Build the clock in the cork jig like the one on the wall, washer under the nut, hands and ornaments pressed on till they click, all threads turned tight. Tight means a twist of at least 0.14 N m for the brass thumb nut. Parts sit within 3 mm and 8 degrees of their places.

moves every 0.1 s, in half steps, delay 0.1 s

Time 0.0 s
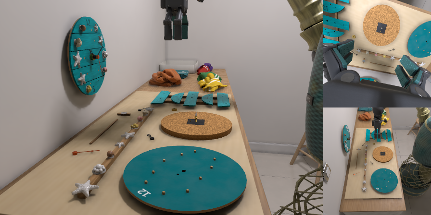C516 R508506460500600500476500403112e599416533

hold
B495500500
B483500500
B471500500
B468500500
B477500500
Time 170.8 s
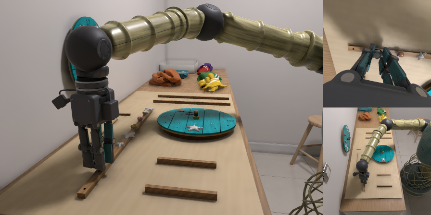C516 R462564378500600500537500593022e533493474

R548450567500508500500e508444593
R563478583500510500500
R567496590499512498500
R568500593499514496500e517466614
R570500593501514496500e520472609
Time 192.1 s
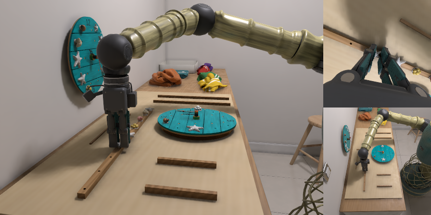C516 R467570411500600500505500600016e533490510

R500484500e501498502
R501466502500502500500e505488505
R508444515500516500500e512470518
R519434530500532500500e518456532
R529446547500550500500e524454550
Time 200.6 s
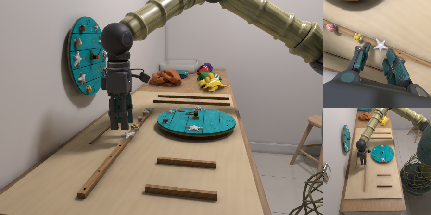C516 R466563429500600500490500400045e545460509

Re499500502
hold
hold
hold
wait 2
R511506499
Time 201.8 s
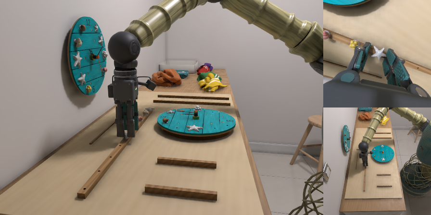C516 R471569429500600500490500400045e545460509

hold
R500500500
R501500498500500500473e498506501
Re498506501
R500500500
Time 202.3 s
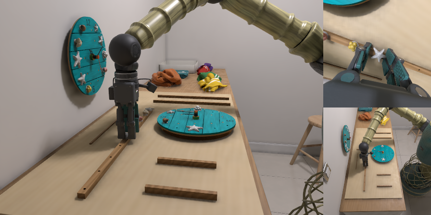C516 R471570429500600500490500400034e545461509

hold
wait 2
R500486500
R504466501
R522438502500504500500e524464513
R548428505502506501500e536448522
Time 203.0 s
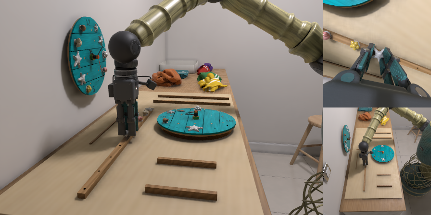C516 R471566429500600500490500400026e546459510

R578448509500510500500e544440528
R601476511501512498500e547442531
R610494513501514498500e548446529
R614500514501516498500e549448526
R616500515501518498500e550450522
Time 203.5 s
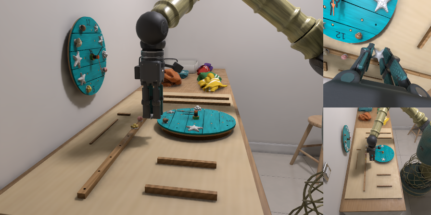C516 R492556431499600500481500402026e558444517

R614500514501516498500e551452518
R613502512501514498500e550454514
R609504511501514498500e547458511
R588514511501510498500
R562524508499506498500
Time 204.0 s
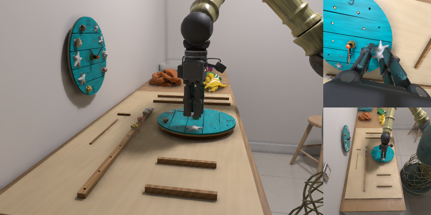C516 R522556435499600500467500406026e572431521

R532524504
R512516501
R502508499
hold
hold
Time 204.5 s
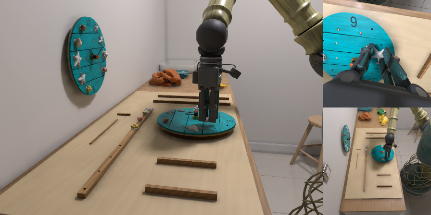C516 R531561436500600500465500406026e574429521

hold
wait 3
R512500495
R525502490
R528502489
R521502491
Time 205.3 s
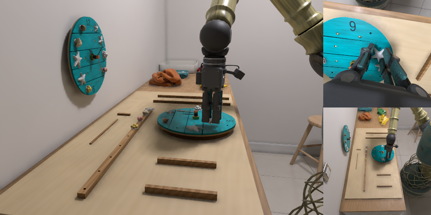C516 R534561435500600500465500406026e575428519

R510508494501500498500e495504497
R502516499e488510497
R500518500e489508495
R500514500e493504494
R501510498e495502495
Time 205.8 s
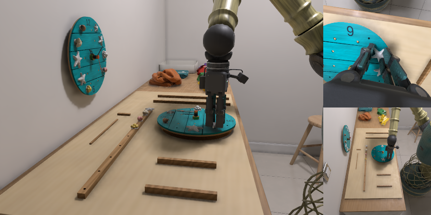C516 R536564434501600500465500406026e574428517

R500508500e497502497
Re499500498
hold
hold
hold
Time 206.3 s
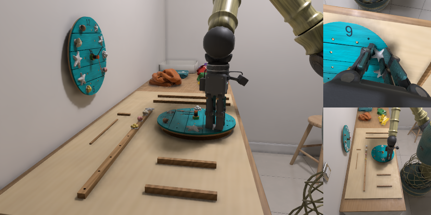C516 R536566434500600500465500406026e573428517

R502502499
R502506499
R500508500
R500510500
R500514500
R500516500
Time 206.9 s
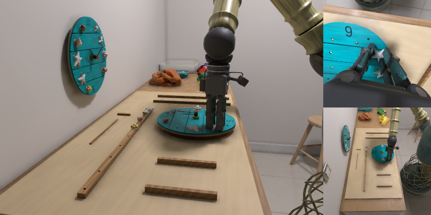C516 R536566434500600500465500406026e573428516

R500518500
R500522500
hold
hold
R500510500
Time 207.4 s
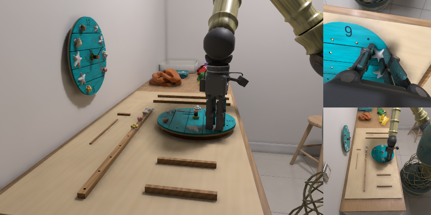C516 R536566434500600501465501406026e573428515

R500502500498500499520e500502508
R500500500e500502508
Re499500504
hold
R500496500
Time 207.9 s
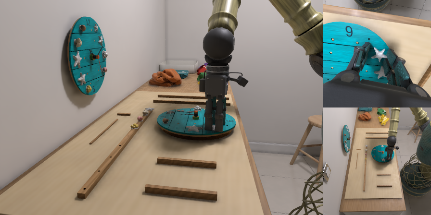C516 R536566434501600500465500406046e573429516

R500488500
R500478500
R498468499e512492516
R487464501500500500497e511496520
R452468508e496510522
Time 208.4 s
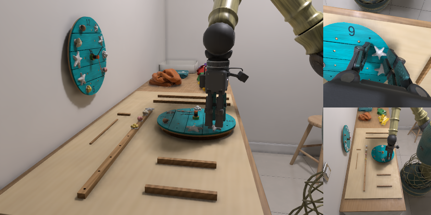C516 R536562434501600500465500406046e575427518

R415474514500500500496e480524521
R393486519e466534518
R387496519e460540510
R385502519501498502500e457544505
R385502519501498502495e457544499
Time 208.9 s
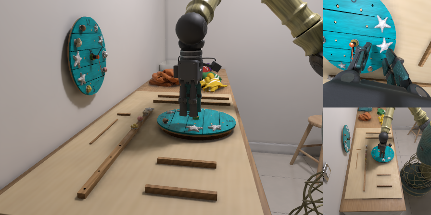C516 R514556438501600500465500406041e569434523

R385502519499498502500e457544497
R387500519499498502500e458544493
R387502519501498502500e458546487
R390508518501498502500e457548482
R411522513e461546483
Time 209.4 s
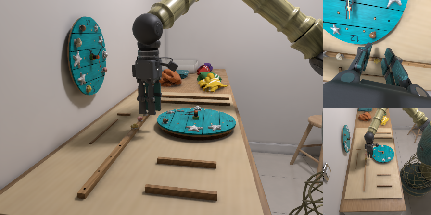C516 R483556443501600500467500406036e558447523

R442534509
R472530503
R492518500
hold
hold
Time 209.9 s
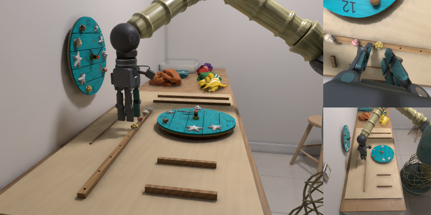C516 R469563445501600500467500406036e551455520

R501500498
R501502498
hold
hold
hold
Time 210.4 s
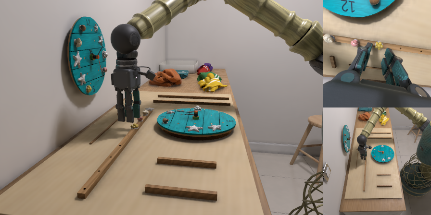C516 R469563445500600500467500406036e551455519

R509506496
R518514495
R521524493
R517528492
R512524495
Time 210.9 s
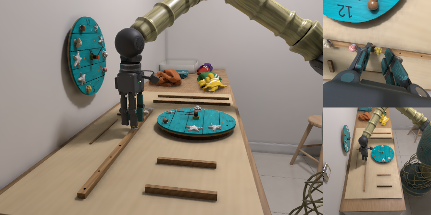C516 R473567444500600500467500406036e551454519

R502512499
R500504500
hold
R501500498500500500473
hold
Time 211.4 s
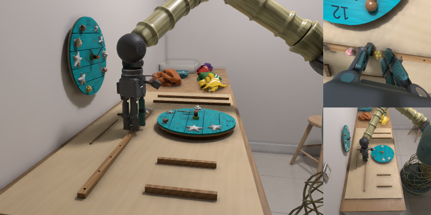C516 R474570444500600500467500406036e550455518

R500498500
hold
hold
hold
R501484498e502498507
R504466499500498500500
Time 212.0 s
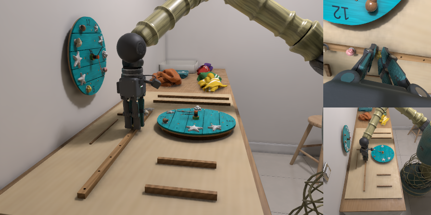C516 R474569444500600500467500406016e550455518

R524442496500494500500
R547432494500488500500
R575450491500478500500e537462531
R594478488501470498500e534470536
R603496488501464498500e530476533
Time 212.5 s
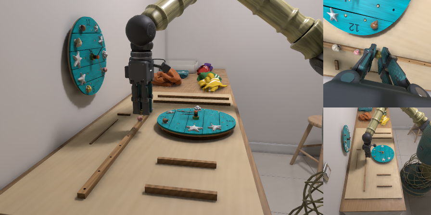C516 R483556443499600500476500403016e557447523

R605498487501462498500e529478531
R605500487501460498500e525482530
R603500486499458498500e524484527
R603502486499458498500e522488525
R605500487501460498500e521488520
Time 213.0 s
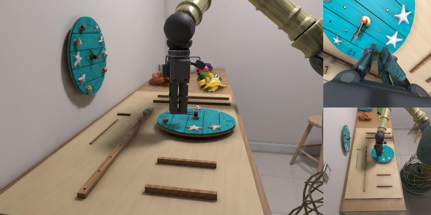C516 R511556439499600500512500401016e565441531

R607502487501464498500e520488518
R603504488501468498500e518486511
R584514489501478498500e510490503
R560520491501486498500e501496496
R533520494
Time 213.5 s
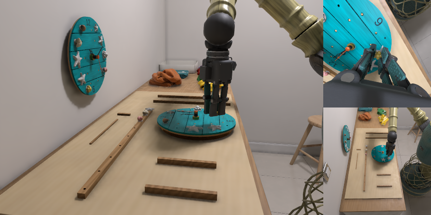C516 R537557436499600501541501409016e570437534

R511514499
R500508500
hold
hold
hold
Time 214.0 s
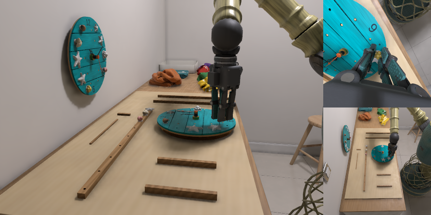C516 R541560436500600501543500410016e570437533

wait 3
R513502506
R526502511
R526500511
R519500507
R510508503
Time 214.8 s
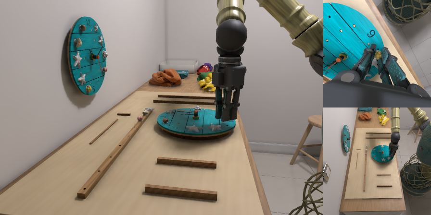C516 R545561438500600500544500410016e572436534

R504516501e492508500
R501518498
R500514500
R500510500
R501506498
